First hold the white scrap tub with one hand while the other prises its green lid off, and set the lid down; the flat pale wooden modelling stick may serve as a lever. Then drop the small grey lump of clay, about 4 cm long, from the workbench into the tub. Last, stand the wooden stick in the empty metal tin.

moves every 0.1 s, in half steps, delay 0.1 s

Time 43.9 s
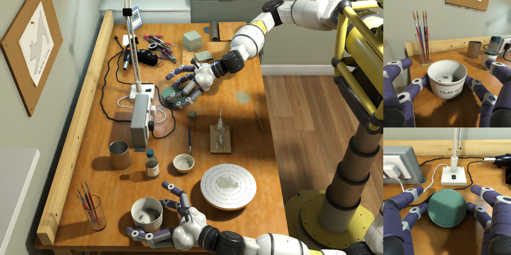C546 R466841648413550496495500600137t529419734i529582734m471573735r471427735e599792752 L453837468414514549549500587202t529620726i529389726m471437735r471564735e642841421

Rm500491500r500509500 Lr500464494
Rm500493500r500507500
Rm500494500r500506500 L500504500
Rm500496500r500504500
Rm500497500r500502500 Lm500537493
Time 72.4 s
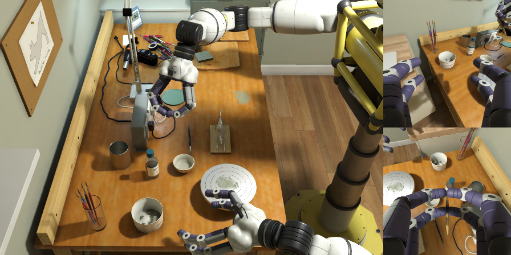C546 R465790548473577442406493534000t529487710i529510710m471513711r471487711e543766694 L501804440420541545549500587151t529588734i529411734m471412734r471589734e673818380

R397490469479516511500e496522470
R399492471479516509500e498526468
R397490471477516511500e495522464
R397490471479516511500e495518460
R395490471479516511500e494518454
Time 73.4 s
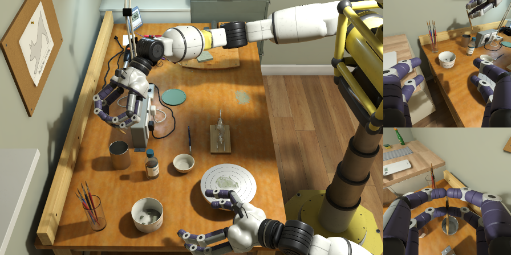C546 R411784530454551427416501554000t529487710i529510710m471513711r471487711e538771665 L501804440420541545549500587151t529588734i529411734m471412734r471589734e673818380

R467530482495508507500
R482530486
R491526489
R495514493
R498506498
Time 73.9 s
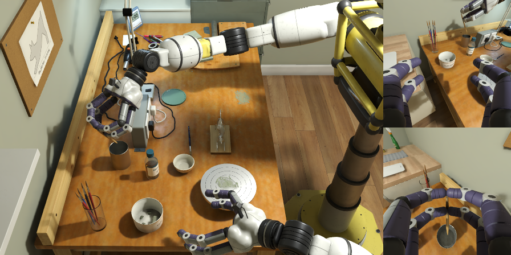C546 R404791526450547427418501557000t529487710i529510710m471513711r471487711e538775657 L501804440420541545549500587151t529588734i529411734m471412734r471589734e673818380

hold
hold
hold
hold
R504510498
R508522497
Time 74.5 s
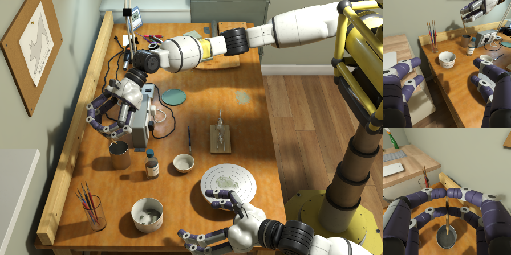C546 R404791526449547428418500558000t529487710i529510710m471513711r471487711e539775657 L501804440420541545549500587151t529588734i529411734m471412734r471589734e673818380

R510538501
R509550505
R509566509e512532517
R509572511
R509566511
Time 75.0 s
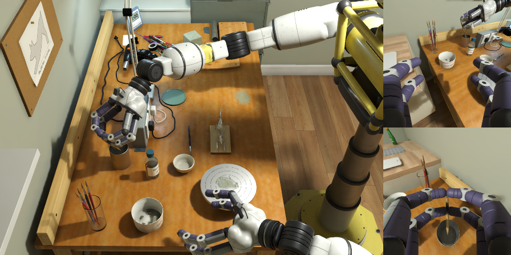C546 R406804527449547428419500558000t529487710i529510710m471513711r471487711e541781659 L501804440420541545549500587151t529588734i529411734m471412734r471589734e673818380

R507550509
R505536505
R503526506
R502522504
R502516504
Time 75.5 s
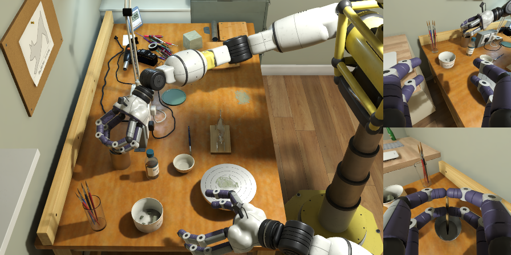C546 R408816529449547428418500558000t529487710i529510710m471513711r471487711e544789661 L501804440420541545549500587151t529588734i529411734m471412734r471589734e674818380

R502508502
hold
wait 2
Rt500498500i500502500m500500499r500500499
Rt500490501i500511500m500508499r500491499
Rt500484501i500518501m500516500r500484500
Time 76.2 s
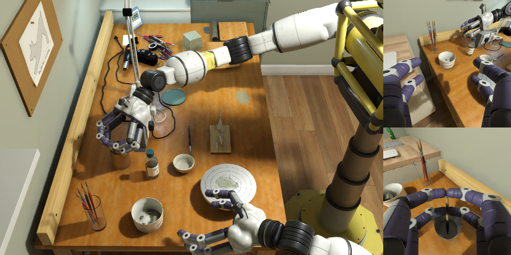C546 R408818529449547428418500558000t529486710i529512710m471514711r471487711e544790662 L501804440420541545549500587151t529588734i529411734m471412734r471589734e673818380

Rt500485501i500517501m500516500r500484500
Rt500491500
Ri500505500
hold
Rr500499500
hold
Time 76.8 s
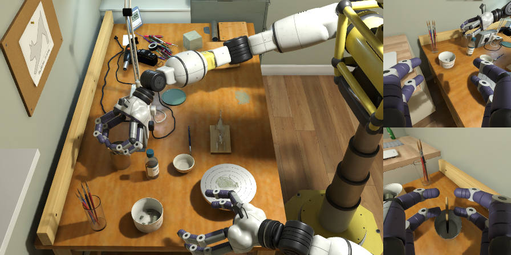C546 R408817529449547428418500558036t529469711i529531711m471530710r471470710e544790662 L501804440420541545549500587151t529588734i529411734m471412734r471589734e673818380

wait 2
R505494507
R512486517
R520476532
R527468539e506494560
R535454550
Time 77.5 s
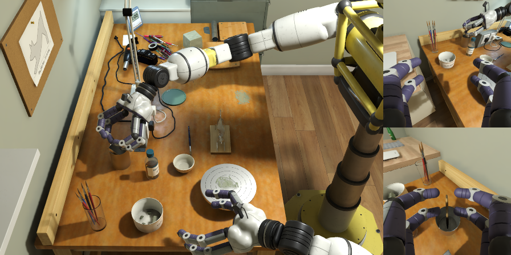C546 R411814534448547428419500559036t529469711i529531711m471530710r471469710e545790667 L501804440420541545549500587151t529588734i529411734m471412734r471589734e674818380

R542442557
R544430563
R544426561
R537432552
R529446539
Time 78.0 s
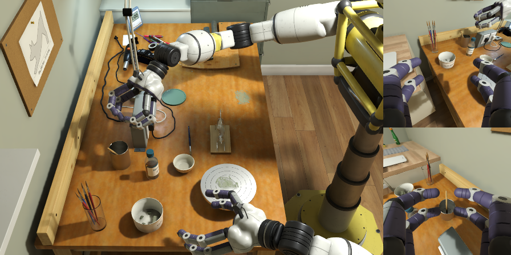C546 R422796550447546429419499559036t529469711i529531711m471530710r471469710e548787688 L501804440420540545549500587151t529588734i529411734m471412734r471589734e674818380

R522460529e503478536
R517468522
R510482513
hold
hold
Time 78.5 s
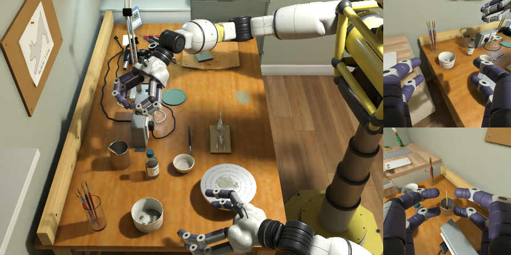C546 R427787556448547428419500558036t529469711i529531711m471530710r471469710e549783697 L501804440420541545549500587151t529588734i529411734m471412734r471589734e673818380

R498500500
hold
hold
hold
hold
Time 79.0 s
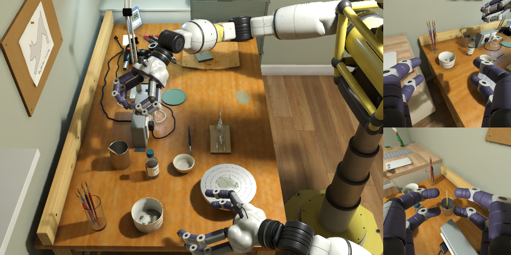C546 R427787556449547428418500558036t529469711i529531711m471530710r471469710e549783697 L501804440420541545549500587151t529588734i529411734m471412734r471589734e673818380

hold
hold
hold
hold
hold
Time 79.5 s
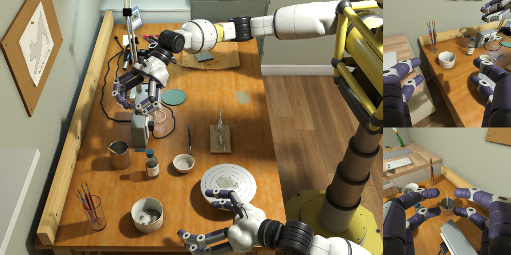C546 R427787556449547428418500558036t529469711i529531711m471530710r471469710e549783697 L501804440420541545549500587151t529588734i529411734m471412734r471589734e673818380

done
